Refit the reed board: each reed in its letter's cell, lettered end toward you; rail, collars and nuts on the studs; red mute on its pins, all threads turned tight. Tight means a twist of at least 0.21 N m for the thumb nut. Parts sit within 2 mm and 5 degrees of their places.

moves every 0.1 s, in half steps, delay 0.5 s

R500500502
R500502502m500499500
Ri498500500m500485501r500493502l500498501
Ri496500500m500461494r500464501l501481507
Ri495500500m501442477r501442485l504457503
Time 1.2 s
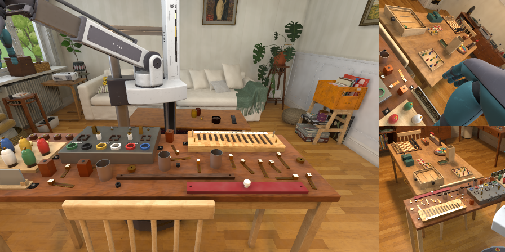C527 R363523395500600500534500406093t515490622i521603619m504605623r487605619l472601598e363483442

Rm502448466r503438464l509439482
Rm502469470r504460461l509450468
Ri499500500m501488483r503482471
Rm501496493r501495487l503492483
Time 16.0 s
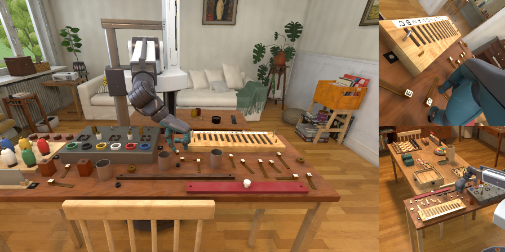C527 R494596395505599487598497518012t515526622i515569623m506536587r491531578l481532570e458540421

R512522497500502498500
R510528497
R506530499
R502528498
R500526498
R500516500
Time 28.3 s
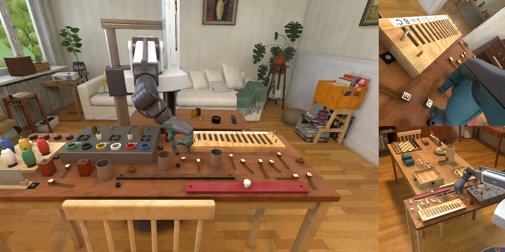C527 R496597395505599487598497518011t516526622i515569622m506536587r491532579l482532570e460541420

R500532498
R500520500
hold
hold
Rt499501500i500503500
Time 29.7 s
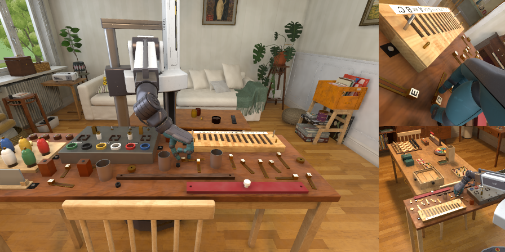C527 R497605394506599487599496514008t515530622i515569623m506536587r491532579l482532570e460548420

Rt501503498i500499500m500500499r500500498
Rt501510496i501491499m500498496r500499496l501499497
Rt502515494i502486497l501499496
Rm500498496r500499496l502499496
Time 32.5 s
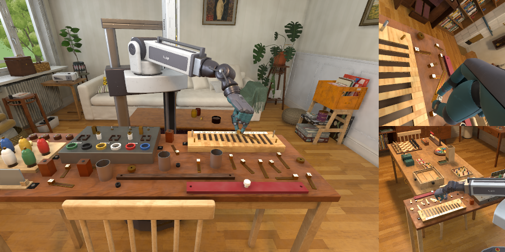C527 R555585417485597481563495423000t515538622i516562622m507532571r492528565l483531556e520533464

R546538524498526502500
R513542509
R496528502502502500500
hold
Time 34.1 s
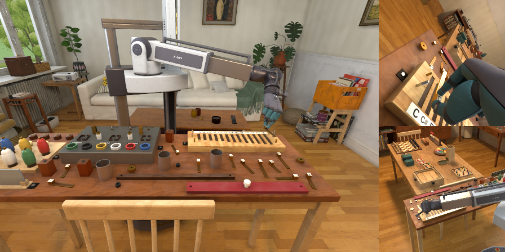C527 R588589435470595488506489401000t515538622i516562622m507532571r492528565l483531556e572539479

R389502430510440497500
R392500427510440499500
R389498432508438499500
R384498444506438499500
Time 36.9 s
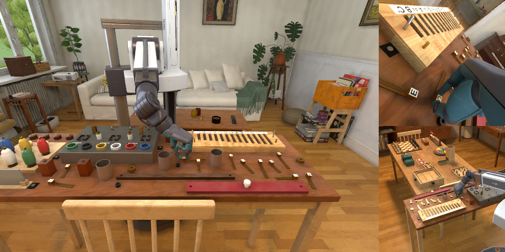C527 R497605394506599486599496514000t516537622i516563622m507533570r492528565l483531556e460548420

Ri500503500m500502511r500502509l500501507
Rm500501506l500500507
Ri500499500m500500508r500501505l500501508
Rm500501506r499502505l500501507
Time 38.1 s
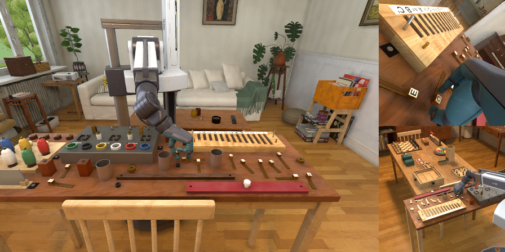C527 R497605394506599486599496514011t515526621i515569623m507535585r491531578l482532569e460548420

hold
hold
hold
R498486496510500501500
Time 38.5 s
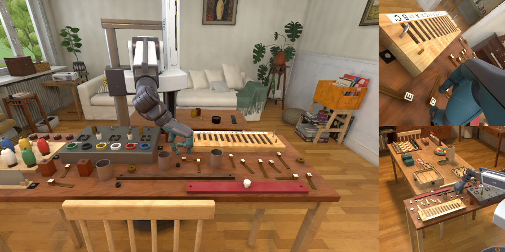C527 R497599395506599486599496514011t515526621i515569623m506536586r491531578l482532570e460543422

R501476492518500504500
R503498492520500504500
R502526494516500501500
R500526496
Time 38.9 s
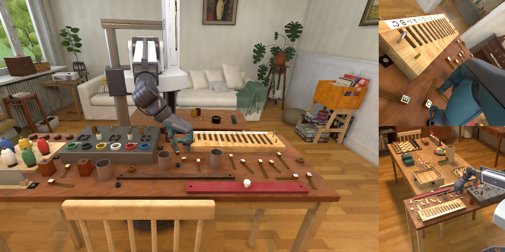C527 R496596395506599486599496514011t515526621i515569623m506536587r491531578l482532570e460540422

R498512500
R498502502500500500500
hold
R500504502
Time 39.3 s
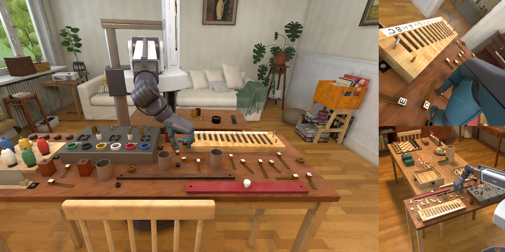C527 R497594394503600498599497513011t515526621i515569623m506536587r491531578l482532570e461539416

R500520502
R500536502500498500500
R500540502
R500534502
R500518502
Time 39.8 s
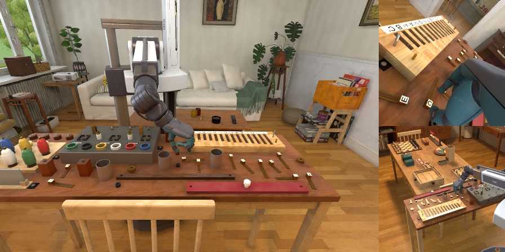C527 R497597394503600500599497513011t515526621i515569623m506536587r491531578l482532570e461542414

hold
hold
Ri500501500
Rt500504500i500498500
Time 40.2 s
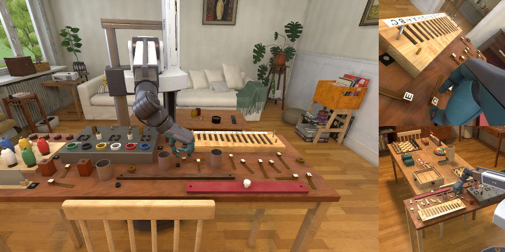C527 R497603394503600501599497514011t515526621i515569623m506536587r491531578l482532570e462547413

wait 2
Rt500503501i500498500
Rt500503501i500498500
Rt500503500i500497500
Rt499505500i500497500
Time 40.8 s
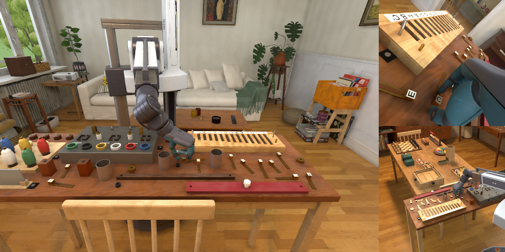C527 R497605394503600500599497514011t515527621i515570623m506536587r491531578l482532570e462549413

Rt499505500i500496500
Ri501495499
Rt500504500i501495499
Rt501504498r500500499
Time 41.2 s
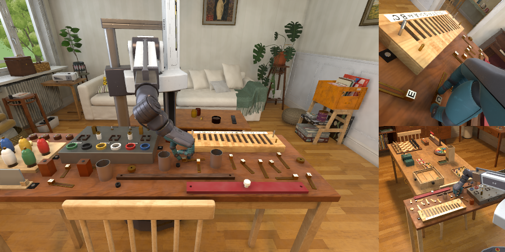C527 R497605394503600500599497514005t516531622i515567623m506536587r491531578l482532570e462548413

Rt501510495i501491498m500499497r500499496l501499498
Rt502515493i502486496m500498496l501499496
Ri502485496m500498496r500499496l502499496
Rm500498496r500499496l502500496
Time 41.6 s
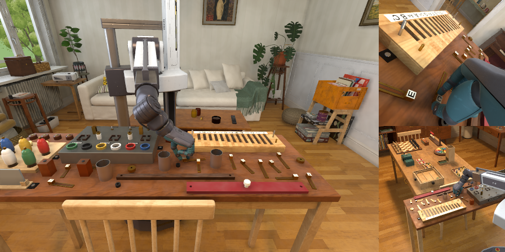C527 R497605394503600500599497514000t515536623i516563622m506536587r491531578l482532570e462548413

Rm501498496r500499496l502500496
Rm501499496r500499496l501499496
Rm500499496r500499496l501499496
R498498502m500499496r500499496l500499496
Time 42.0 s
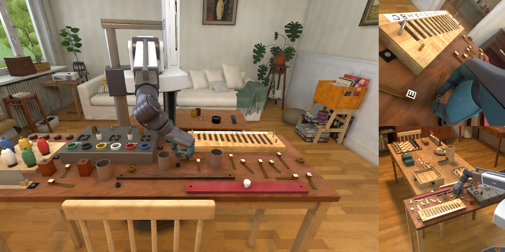C527 R497605394503600500599497514000t515537621i516562622m506535584r491531576l482532568e462548413

R498476502m500499496r500499496
R502448502m500499496r500499496l500500498
R518424506500508500500t502513495m500499496r500500496l500501498
R539416511498520500500
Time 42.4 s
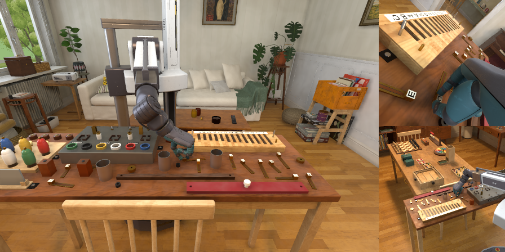C527 R497605394503600500599497514000t515537621i516562622m507533579r492529572l484531562e462549413

R574444526496538500500m500500497r500500497
R603480539494552499500
R619498542494560499500m500501498r500500497
R621502540494562498500
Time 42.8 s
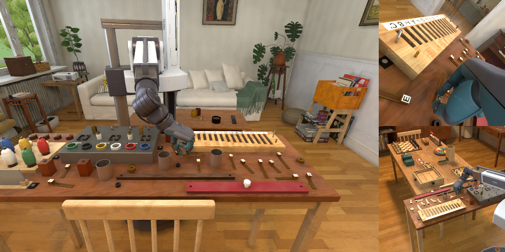C527 R498598394503600500599497513000t515537621i516562622m507532575r492528568l483530558e462544413

R621502542492562499500
R619502546492562501500
R618502554492562499500
R617500562490562499500
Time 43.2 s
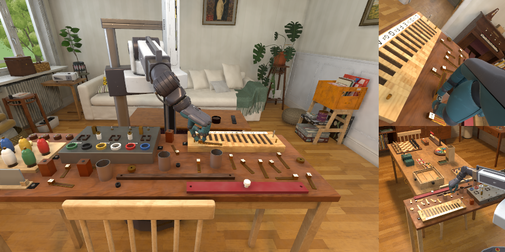C527 R515588400502600497599498483000t515537621i516562622m507532571r492528565l483531557e473534426

R615500568488562501500
R613500568488564501500
R611500564490566501500
R611500560492566501500
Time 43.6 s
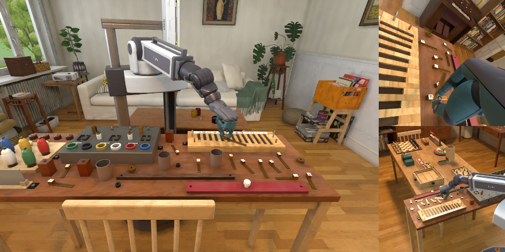C527 R541588409498600493581497441000t515537621i516562622m507533571r492528565l483531557e496534446

R608500555494562503500
R600504551494556505500
R564522531498536504500
R527538514500516500500
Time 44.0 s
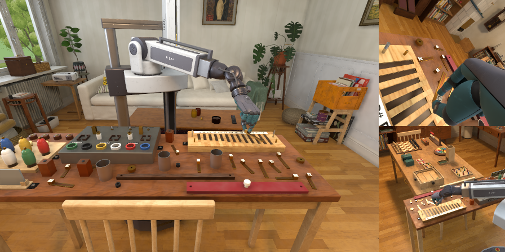C527 R565588423492599488545492411000t515537621i516562622m507533571r492528565l483531557e526535466

R502528504
R498510502500500500500
hold
R498500500
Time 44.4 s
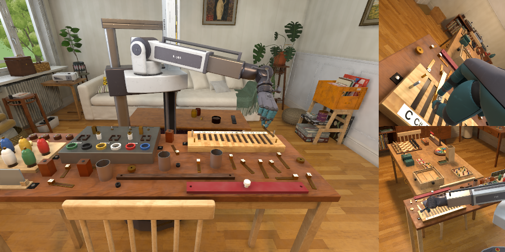C527 R587589434484598488504488401000t515537621i516562622m507533571r492528565l483531557e562537478

hold
hold
R496500502
R496500500
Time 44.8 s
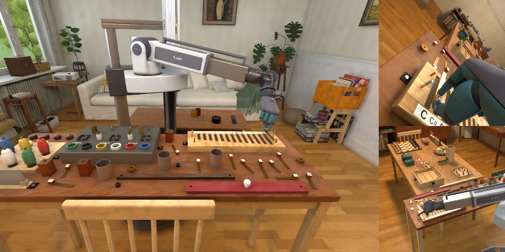C527 R589593435483598488501488401000t515537621i516562622m507533571r492528565l483531557e568542479

hold
hold
hold
R492476499500498500500
R480456494500492498500
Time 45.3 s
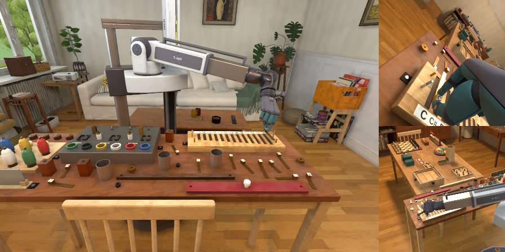C527 R588593435483598488501488401000t515537621i516562622m507533571r492528565l483531557e568542479

R448462480502474496500
R413480463504454496500
R392494451504442494500
R388498446504440494500
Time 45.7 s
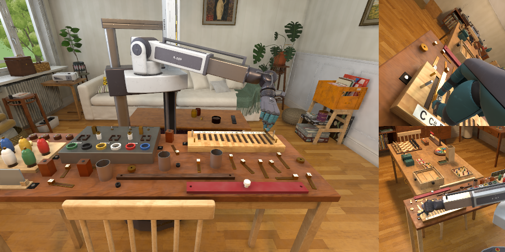C527 R588593435483598488501488401000t515537621i516562622m507533571r492528565l483531557e568542479

R390500445506440495500
R391500441508438497500
R391500437508438497500
R391500439508440499500
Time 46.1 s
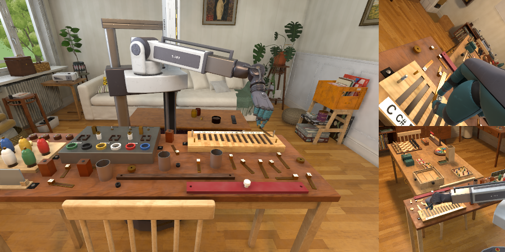C527 R576586428488598487525491404000t515537621i516562622m507533571r492528565l483531557e551535475

R388500446506440499500
R387498456506440499500
R385498464504440498500
R384500468504440498500
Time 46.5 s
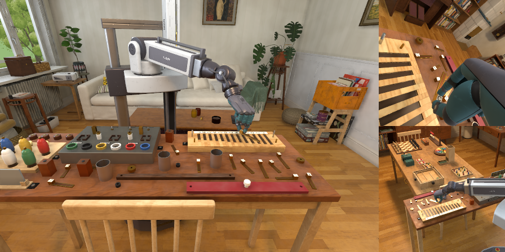C527 R553587416496599490565495424000t515537621i516562622m507533571r492528565l483531557e517534461

R384502466506440499500
R388508466508442501500
R402534470506448502500
R424558477506460502500
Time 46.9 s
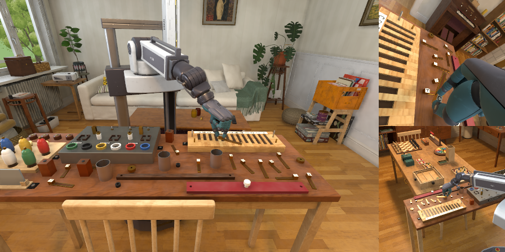C527 R529586404501600494591496458000t515537621i516562622m507533571r492528565l483531557e490533442

R457564488504476502500
R484554497
R498532502
R500510502500498502500
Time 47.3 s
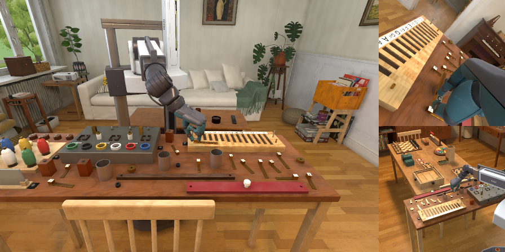C527 R505587396505600498600495499000t515537621i516562622m507533571r492528565l483531557e469533424

hold
hold
hold
hold
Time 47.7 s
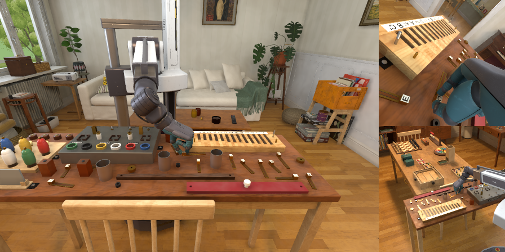C527 R497599394504600500599496514000t515537621i516562622m507533571r492528565l483531557e461543413

R500502502
hold
hold
R500500502
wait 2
R498510502
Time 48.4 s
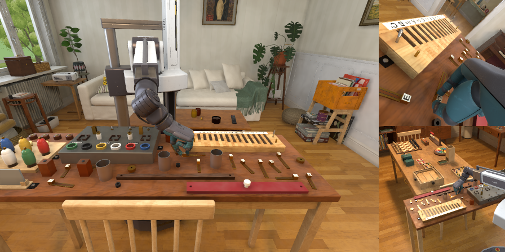C527 R497600394503600500599497515000t515537621i516562622m507533571r492528565l483531557e462544413

R498520502
R498524502
R498522502t502509497i502489497m500500499
R498514502t501503499i501496499m500500499r500500499
Rt500499500i500501500m500500501r499500500l500500499
Rm500500501r499500500l499500500
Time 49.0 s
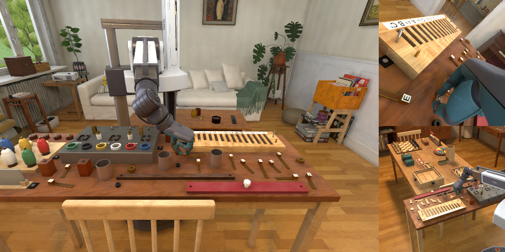C527 R497600394503600500599497515000t515537621i516562622m507533571r492528565l483531557e462545413

R500500502i500501500r500500499l500500501
Rt500499500i500501500r501500500l500500501
Rt500497500i500503500
Rt500495499i500504500
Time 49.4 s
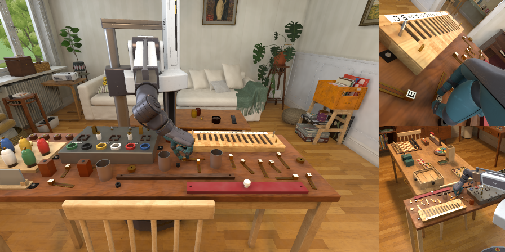C527 R497605394504600500599496515000t516536622i516562622m507533570r492528565l483531557e462548413

Rt500495500m500500503r500500503l500500502
Rt500494500i499503500m500502505l501499506
Ri499502501m500502509r499501509l500500510
Rm500501506r499502508l500501509
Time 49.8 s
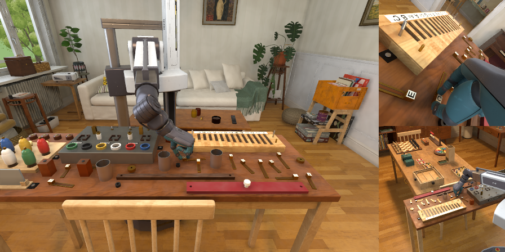C527 R497605394503600500599497515000t515535622i516564622m507533571r492528565l482531557e462548413

Rt500498500m499500508r499501505l500501504
Rm499501506r500501503l500501502
Rr500501503l500501502
R498498502m500501503
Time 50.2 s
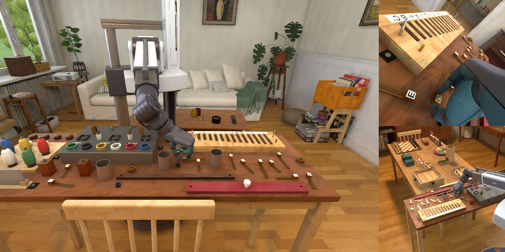C527 R497605394503600500599497515007t515529622i516568622m507534574r492528568l483530560e462548413

R498482502m500501503l500501504
R498466502m500501502
R498460500
R498462500
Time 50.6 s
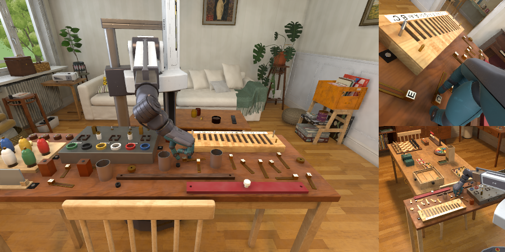C527 R497605394503600500599497515010t515526621i515569623m506535584r492530575l482531566e462548413

R498478502
hold
hold
R500488500500498500500
